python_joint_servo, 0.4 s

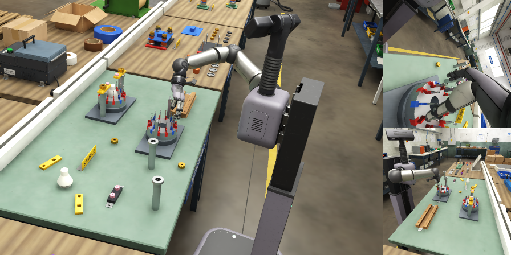R joints 110 41 76 107 -39 -57 -80, 406 36 135, 14 23 -96, -57 81 11, 81, tips 13 -10 103, 19 88 104, 5 88 106, -9 34 56. Torso joints 721. Base. Camera -157 1504 1000, 27 -82 -51, -92 -37 11
arm.servo_j([1.914, 0.719, 1.330, 1.859, -0.673, -0.990, -1.388])
arm.gripper.move(0.081)
arm.move_thumb(0.013, -0.010, 0.103)
arm.move_index(0.019, 0.088, 0.104)
arm.move_middle(0.005, 0.088, 0.106)
arm.move_ring(-0.009, 0.034, 0.056)
torso.move(0.721)
base.move(0.000, 0.000, 0.000)

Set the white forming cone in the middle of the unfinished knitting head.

arm.servo_j([1.915, 0.719, 1.332, 1.859, -0.672, -0.992, -1.386])
arm.move_index(0.019, 0.089, 0.105)
arm.move_middle(0.006, 0.089, 0.106)
torso.move(0.731)
